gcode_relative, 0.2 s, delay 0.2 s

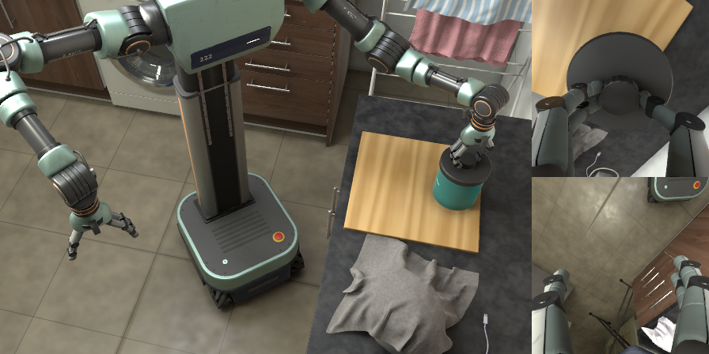R 423 -490 320, 0 0 -100, 0 100 0, 126, tips 0 -75 146, 12 74 147, -12 74 147. L 559 515 182, 0 0 -100, 27 96 0, 41, tips 0 30 145, 12 -29 147, -12 -28 146. Base. Camera 1257 -453 1525, -54 26 -80, 46 89 -3

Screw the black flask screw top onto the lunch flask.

T2 G91 G1 X0.2 Y-0.3 Z-0.2 A0.0 B0.0 C-14.7 S26.3
T2 M100 (thumb) 0.0 3.3 1.7
T2 M100 (index) 0.0 -3.7 0.8
T2 M100 (middle) 0.0 -2.5 0.7
